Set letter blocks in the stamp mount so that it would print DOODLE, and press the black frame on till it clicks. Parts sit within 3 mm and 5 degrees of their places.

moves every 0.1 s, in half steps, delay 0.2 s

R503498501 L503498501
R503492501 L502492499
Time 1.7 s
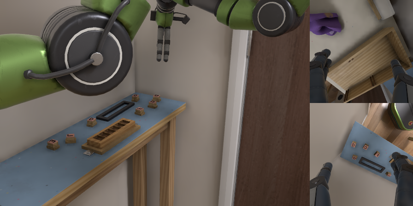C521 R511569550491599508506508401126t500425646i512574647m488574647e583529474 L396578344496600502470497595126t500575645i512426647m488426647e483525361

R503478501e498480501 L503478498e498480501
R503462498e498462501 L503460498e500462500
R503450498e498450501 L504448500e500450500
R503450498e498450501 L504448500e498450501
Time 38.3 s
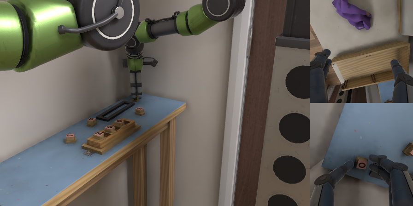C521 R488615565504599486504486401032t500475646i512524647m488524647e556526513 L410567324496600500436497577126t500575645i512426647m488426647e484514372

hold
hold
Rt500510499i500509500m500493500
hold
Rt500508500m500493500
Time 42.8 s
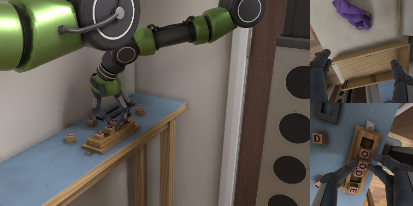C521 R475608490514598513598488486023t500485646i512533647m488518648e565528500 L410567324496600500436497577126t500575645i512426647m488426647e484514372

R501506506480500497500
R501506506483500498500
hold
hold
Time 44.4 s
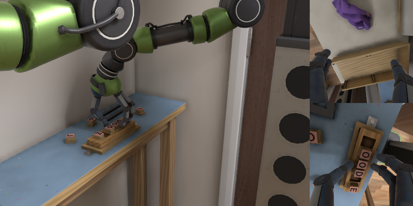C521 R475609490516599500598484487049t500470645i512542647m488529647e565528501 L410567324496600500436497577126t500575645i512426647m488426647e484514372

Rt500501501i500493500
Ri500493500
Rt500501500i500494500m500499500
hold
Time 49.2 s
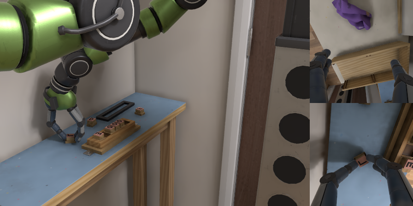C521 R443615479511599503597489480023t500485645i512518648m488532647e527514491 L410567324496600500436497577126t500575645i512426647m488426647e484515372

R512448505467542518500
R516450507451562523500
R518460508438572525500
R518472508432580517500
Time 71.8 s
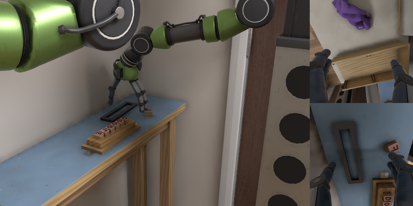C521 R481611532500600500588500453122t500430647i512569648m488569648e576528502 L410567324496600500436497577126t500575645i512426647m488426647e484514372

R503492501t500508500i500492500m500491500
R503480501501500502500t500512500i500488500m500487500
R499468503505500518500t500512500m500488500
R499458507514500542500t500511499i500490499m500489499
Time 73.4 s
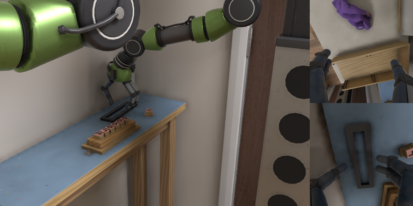C521 R475615538500600500589500454057t500463637i512538640m488535637e568528504 L410567324496600500436497577126t500575645i512426647m488426647e484514372

Rt500508498i500494498
Rt500495499i500504499m500504500
R504502500500498500500
R506508499500494500500
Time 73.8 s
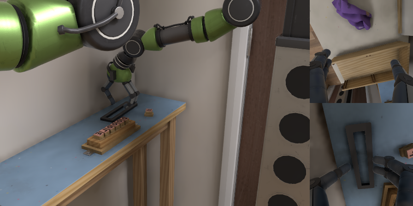C521 R475615538500600500589500454041t500471635i512530636m488530635e567528504 L410567324496600500436497577126t500575645i512426647m488426647e484514372

R504512500i500503500
R502512499
R502512499501498502500
R502512499
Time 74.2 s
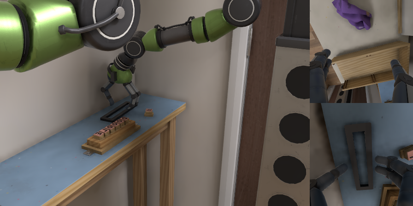C521 R475616537500600500590500456055t500464635i512535636m488535636e567528504 L410567324496600500436497577126t500575645i512426647m488426647e484514372

R503512501
R503512501
R503512501
R503512501
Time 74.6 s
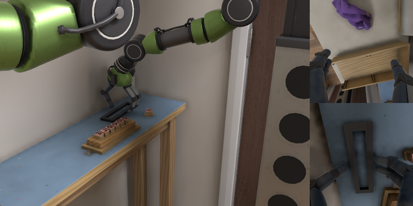C521 R475619537500600500590500457055t500463635i512536636m488536636e566528505 L410567324496600500436497577126t500575645i512426647m488426647e484514372

hold
R503500501
hold
hold
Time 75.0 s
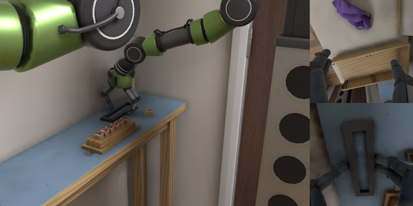C521 R475620537499600500590501457055t500464634i512536636m488536636e565528505 L410567324496600500436497577126t500575645i512426647m488426647e484514372

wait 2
Rt500499501
Rt500501498i500498498m500498498
Rt500504495i500495495m500495495
Rt500505495
Rt500505497i500496497m500496497
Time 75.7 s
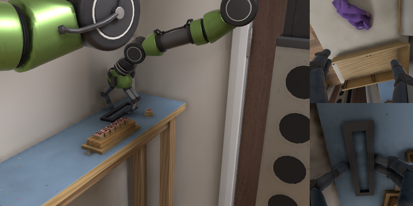C521 R475620537500600500590501457055t500463635i512536636m488536636e566528505 L410567324496600500436497577126t500575645i512426647m488426647e484514372

Rt500504499i500496499m500496499
R503498501t500506500i500495500m500495500
Ri500495500m500495500
Rt500502499i500499499m500498499
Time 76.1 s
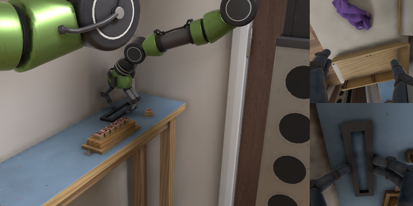C521 R475620537500600500590500457043t500469630i512530631m488530631e566528505 L410567324496600500436497577126t500575645i512426647m488426647e484514372

Rt500503498i500498499m500498499
R503498501t500505498i500496499m500496499
R503494501i500496499m500496499
R502478499t500505499i500495499m500495499
R501458497t500506498m500495498
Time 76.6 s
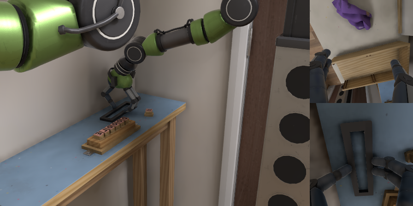C521 R475620537500600500590501457038t500473629i512528631m488528631e566528505 L410567324496600500436497577126t500575645i512426647m488426647e484514372

R501434477498502497500i500495498
R500416447498504492500t500507497m500495498
R500426409496506489500
R499454382497506486500t500509496i500494498m500494498
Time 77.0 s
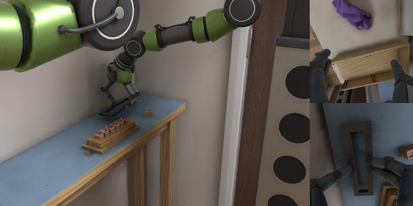C521 R475614536500600500590500456037t500473629i512527631m488527631e568528504 L410567324496600500436497577126t500575645i512426647m488426647e484514372

R499480366496508484500
R498494360496508484500t500510496i500493498m500493498
R498500360494508485500
R498504360495508487500t500511495i500492497m500492497
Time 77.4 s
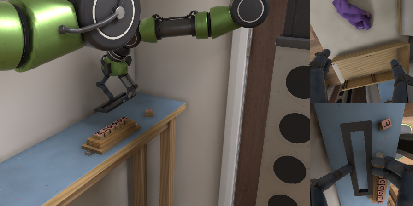C521 R475604517508600498588492453037t500473629i512527631m488527631e570528502 L410567324496600500436497577126t500575645i512426647m488426647e484514372

R499510386495506491500
R500514422
R501516461
R503512485
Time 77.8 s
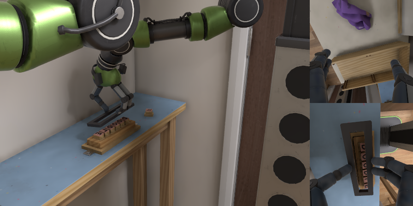C521 R474604492516599496585484449037t500473629i512527631m488527631e564527500 L410567324496600500436497577126t500575645i512426647m488426647e484514372

hold
R503502501
hold
hold
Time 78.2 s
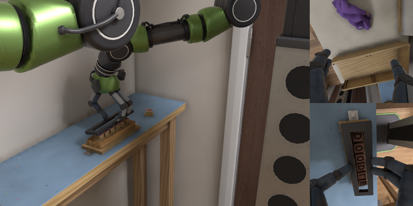C521 R474607487516599495584483449037t500473629i512527631m488527631e562527499 L410567324496600500436497577126t500575645i512426647m488426647e484514372

hold
R503500501
R504502503
R504504503501500502500
R504508503
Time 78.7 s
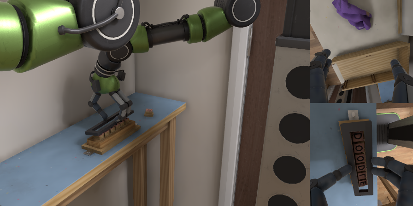C521 R474607487516599494584483449037t500473629i512527631m488527631e562527499 L410567324496600500436497577126t500575645i512426647m488426647e484514372

R503508501
R503506501
R503502501
R504502503
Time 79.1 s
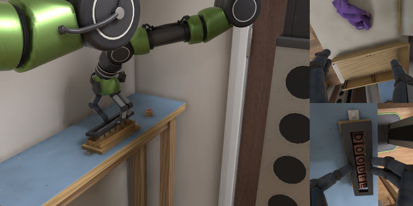C521 R474609488516599495584484449037t500473629i512527631m488527631e562527499 L410567324496600500436497577126t500575645i512426647m488426647e484514372

R505502504498500501500
R506504503495500503500
R505502502494500506500
R507502501
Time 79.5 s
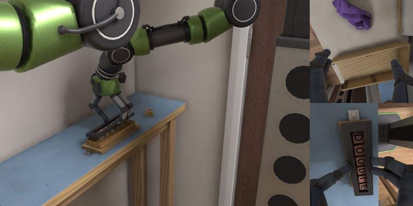C521 R474609488516599494585484449037t500473629i512527631m488527631e562527499 L410567324496600500436497577126t500575645i512426647m488426647e484514372

R506500499502500508500
R506502499509500516500
R505504497513500523500
R505508497512500521500
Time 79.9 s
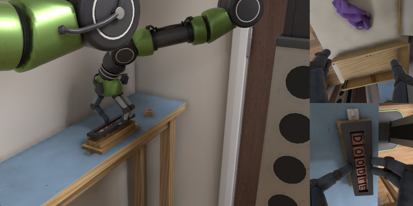C521 R475610488511599493585487449037t500473629i512527631m488527631e564527500 L410567324496600500436497577126t500575645i512426647m488426647e484514372

R503508498509498516500
R503510501505500509500
R503510501
R502510499
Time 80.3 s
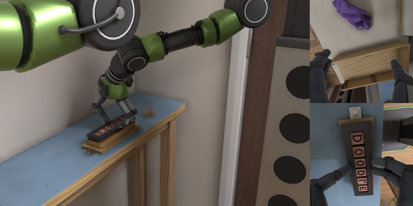C521 R475611487500600500586500449037t500473629i512527631m488527631e569528501 L410567324496600500436497577126t500575645i512426647m488426647e484514372

R502508499
R503506501
R503498501
hold
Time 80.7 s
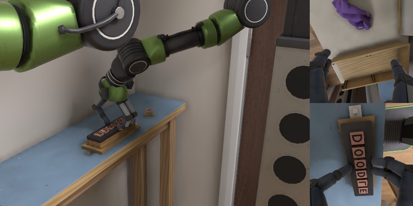C521 R475613487499600501586501449037t500473629i512527631m488527631e569528501 L410567324496600500436497577126t500575645i512426647m488426647e484514372

hold
hold
hold
hold
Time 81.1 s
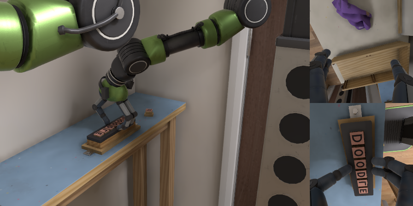C521 R475613487499600501586501449037t500473629i512527631m488527631e569528501 L410567324496600500436497577126t500575645i512426647m488426647e484514372

R503500501
R501504502
R501510502
R503516501
R503518501
R503518501
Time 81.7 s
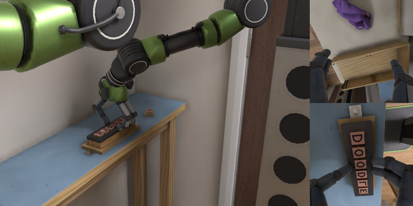C521 R475613487499600501586501449037t500473629i512528630m488528630e569528501 L410567324496600500436497577126t500575645i512426647m488426647e484514372

R503518501
hold
hold
R503512501t500508498i500493499m500493499
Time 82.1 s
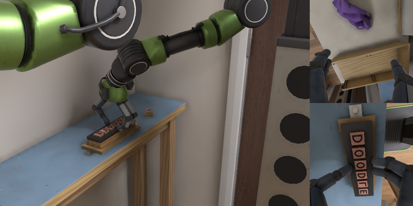C521 R475613488498600501586502449038t500473628i512528630m488528630e569528501 L411567324496600500436497577126t500575645i512426647m488426647e484514372

R503508501t500503499i500497500m500497500
R503504501t500499500i500501500m500501500
R503502501t500498500i500502500m500502500
Rt500496500i500504501m500504501
Rt500494502i500505504m500505504
R504498500t500488510i500509509m500509509
